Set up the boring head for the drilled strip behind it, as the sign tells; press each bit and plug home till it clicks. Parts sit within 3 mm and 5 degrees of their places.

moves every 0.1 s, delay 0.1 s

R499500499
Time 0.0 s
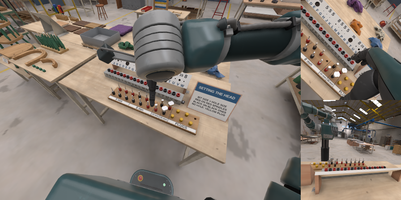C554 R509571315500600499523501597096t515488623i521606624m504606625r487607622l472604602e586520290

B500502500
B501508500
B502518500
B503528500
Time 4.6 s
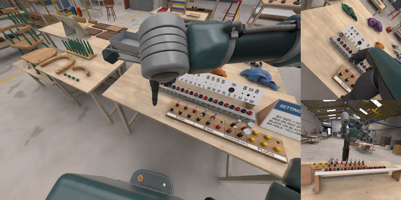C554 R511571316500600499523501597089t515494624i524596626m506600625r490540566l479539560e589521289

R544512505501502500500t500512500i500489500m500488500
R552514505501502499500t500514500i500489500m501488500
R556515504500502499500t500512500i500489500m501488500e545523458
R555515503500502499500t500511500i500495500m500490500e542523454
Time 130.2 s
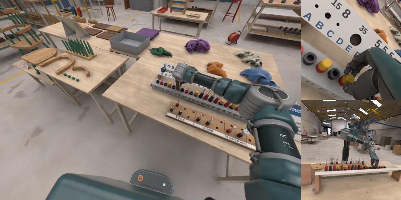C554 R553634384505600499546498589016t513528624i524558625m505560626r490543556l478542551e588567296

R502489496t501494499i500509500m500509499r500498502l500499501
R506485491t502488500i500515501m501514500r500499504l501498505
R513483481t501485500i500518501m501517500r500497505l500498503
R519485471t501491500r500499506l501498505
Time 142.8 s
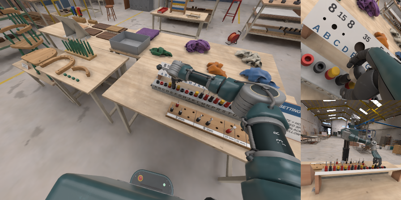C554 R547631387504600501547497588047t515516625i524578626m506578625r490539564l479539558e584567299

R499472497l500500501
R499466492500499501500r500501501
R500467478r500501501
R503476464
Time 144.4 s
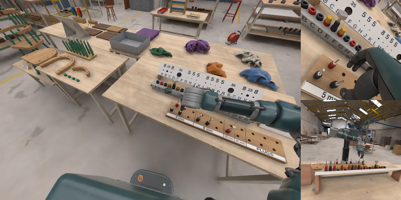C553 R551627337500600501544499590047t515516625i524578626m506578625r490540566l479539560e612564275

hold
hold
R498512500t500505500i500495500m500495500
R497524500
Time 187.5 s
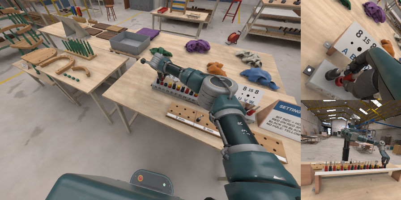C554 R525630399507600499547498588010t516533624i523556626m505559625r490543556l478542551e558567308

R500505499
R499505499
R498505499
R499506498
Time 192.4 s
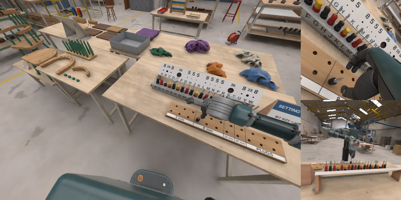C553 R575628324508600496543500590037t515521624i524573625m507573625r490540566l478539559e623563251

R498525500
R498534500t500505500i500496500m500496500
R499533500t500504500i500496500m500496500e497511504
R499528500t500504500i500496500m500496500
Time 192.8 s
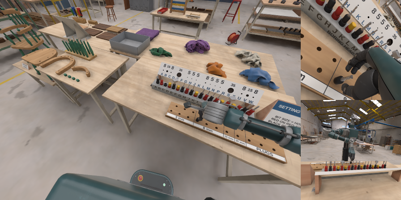C553 R575638325508600496543500590028t515526624i524568625m506569625r490540566l478539559e623567252

R499521500t500504500i500496500m500496500
R499514499t500504500i500496500m500496500
R499508499t500504500i500496500m500496500
Rt500504500i500496500m500496500
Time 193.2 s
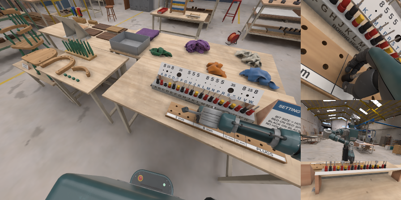C553 R575646325508600496543500590018t515530625i524563625m506564625r490540566l478539559e621570253

Rt500499500i500496500m500496500
Rm500496500
Rt500503499i499500500m499500500
Rt501513497i499497499m500498499r500500499l501500499
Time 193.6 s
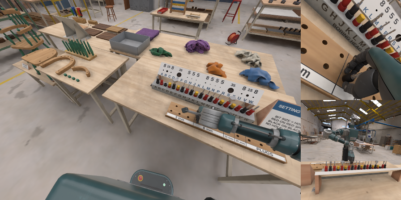C553 R575647325508600496543500590016t515529625i524560625m506560625r490540566l478539559e621571254

Rt502521494i498494498m500495497r500500497l501500497
Rt502523492i498490496m500491496
R499500500i498489496r500500497
R499499500m499490496r500500497l501500498
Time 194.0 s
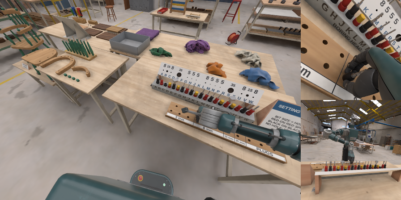C553 R575647325508600496543500590012t515534624i524561625m506560625r491540563l479539557e621571254

R499497500l501501498
R499493500r500500497l500500498
R499488500r499500497l500500498
R498484500
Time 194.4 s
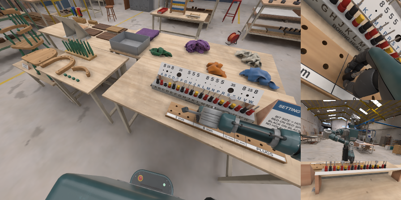C553 R575646325508600496543500590011t515534624i524560625m506560625r491540561l479540555e621571253

R496480504r500501498l500501498
R492476509
R486473519500499500500e495489518
R480473528500497500500r499501499l500501499
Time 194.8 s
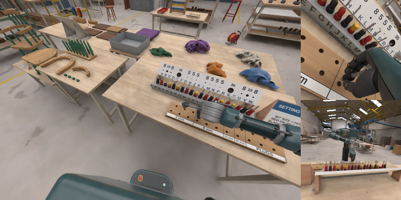C553 R573637327508600496543500590011t515534624i524560625m506560625r491541558l479540552e621568254

R476473536500496500500
R473475539500495500500
R472478541500495500500r500501499l500501499
R472479542500495500500
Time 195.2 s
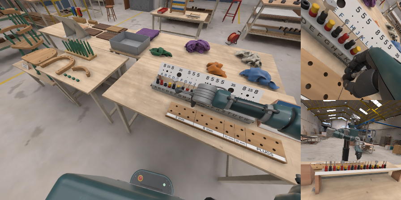C554 R564627342508600496538500593011t515534624i524560625m506560625r490541557l478541552e616565267

R472480541500496500500e475491535
R472479541501496500500e474489533
R472480541501496500500
R472481542500495500500
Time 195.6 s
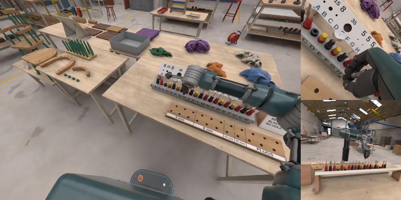C554 R554619360509600497532500595011t515534624i524560625m506560625r490542556l478542551e606561282

R472481542500495500500t501520493i498489496r500501499
R471482543501495500500
R471489543501496500500
R471497542501496500500
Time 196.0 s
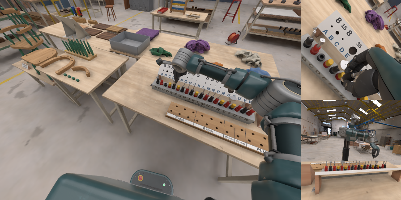C554 R543612378509600497526500597011t515534624i524560625m506560625r490543556l478542551e593559294

R474514538500496500500e459507522
R479528531500495500500e464515516
R487536520501495500500e476518509
R494534509502496500500
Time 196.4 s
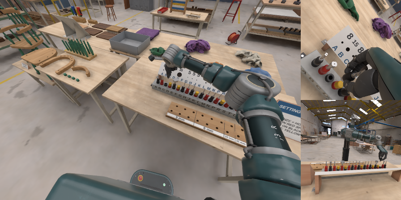C554 R534619393509600497519501598011t515534624i524560625m506560625r490543556l478542551e577561303

R498527502501496500500
R499518499501496500500
R499509499
hold
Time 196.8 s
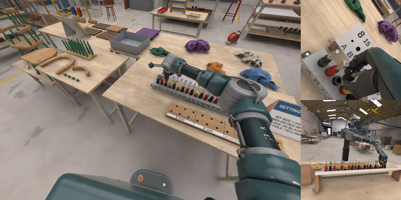C554 R533628394509600499514500599011t515534624i524560625m506560625r490543556l478542551e574567303

R499499499500500500500
hold
hold
Rt501522492i498488496m500489495
R498501498502500500500t502524490i498487495m500488494
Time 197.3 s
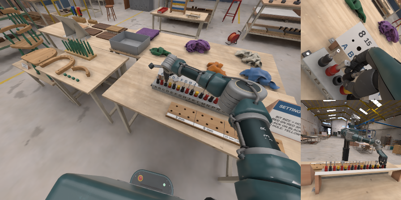C554 R533629395509600499514500599011t515534624i524560625m506560625r490543556l478542551e575567303

R497502496504500500500t502525490i498486495
R497504496
R498504497i497487495
R499505499
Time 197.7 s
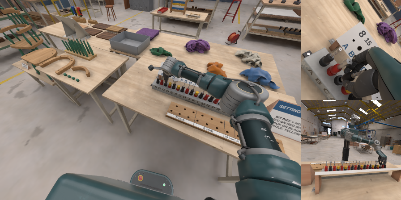C554 R532630394508600502514497599011t515534624i525559625m506560625r490543556l478542551e576568303

R499505499
R499505499
R499505499
R499506499
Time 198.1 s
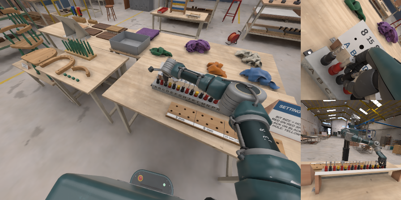C554 R532632394508600502514497599011t514534624i525559625m506560625r490543556l478542551e576569302

R499507499
R499508498
R498508498
R499509498
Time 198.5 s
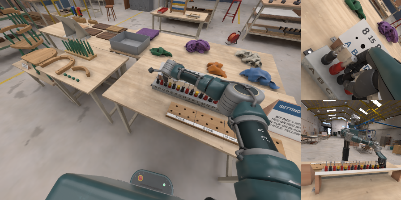C554 R533634394508600503514496599011t514534624i525559625m506560625r490543556l478542551e575571303

R499511498
R499513498t504525490m499487494
R499513498
hold
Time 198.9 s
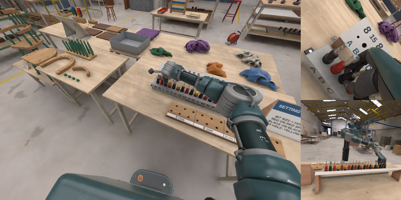C553 R533635395508600503514496599010t514534624i524559625m506560624r490543556l478542551e575572303

R499509498
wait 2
R499504499t503515495i498493498m500492497
R499499499t501503500i500499500m500499500
R499498499t500499500i500501500m500501500
Rt500499500i500501500m500502500
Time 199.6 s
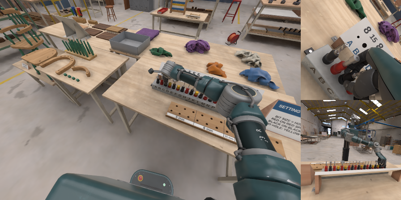C553 R532635395508600503514496599011t514533624i524559625m506560625r490543556l478542551e574572303

R499497498t500499500i500502500m500502500
R499495498t500498500i500503500m500502500
R499491499t501492500i500508500m500508500r500498502l500499502e500493501
R498489499t501488500i499514500m500513500r500499503l500499503
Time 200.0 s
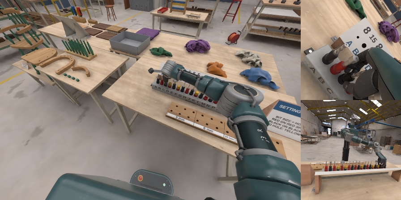C554 R533635394508600502514497599016t514531625i525561625m506563625r490543556l478542551e575571302

R498485499t501484500i499517500m500517500r500498507l501498506
R499482498t501483500i499518500m501518500l500499503
R500473497500504500500t500484500i500515500m501515500
R499467493500507502500t500490500r500500502l500500502
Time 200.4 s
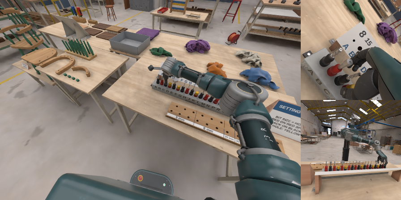C554 R532629394509600502514497599051t515514625i524580625m506581625r490540562l478540556e576568303

R498459486500509503500r500500502e508481499
R498457478500510503500m500501500r500500502e513478496
R497461468500510502500r500500502l500500502e516479494
R497471461499510502500r500500502
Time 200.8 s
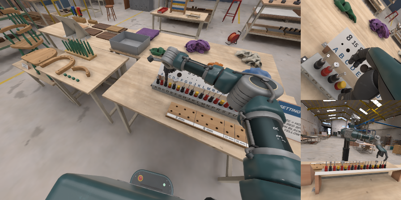C554 R532614389505600502525497597070t515504625i524589625m507590625r490540564l478540557e580561302

R498481460499510502500
R498486466499510503500l501499501
R498494475499510503500
R498497484499509502500
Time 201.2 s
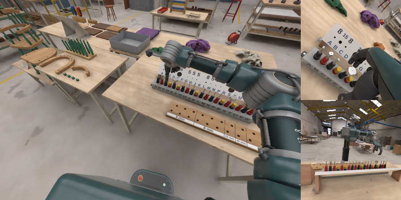C554 R531603374502600501539498592070t515504625i524589625m507590625r490540566l478540559e587555299

R498500491499506501500
hold
hold
hold
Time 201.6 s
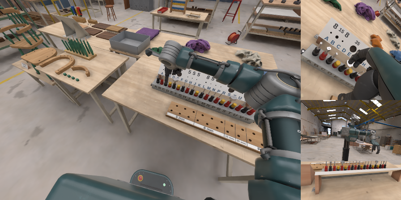C554 R531603370500600500547500588070t515504625i524589625m507590625r490540566l479539560e587555298

hold
hold
hold
hold
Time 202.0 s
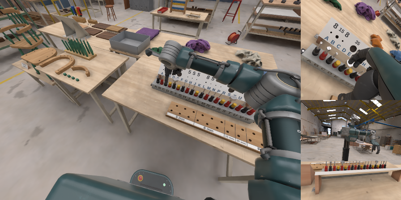C554 R531603370500600500547500588070t515504625i524589625m507590625r490540566l479539560e587555298

hold
hold
hold
hold
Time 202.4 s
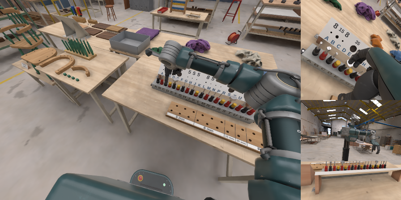C554 R531603370500600500547500588070t515504625i524589625m507590625r490540566l479539560e587555298

done
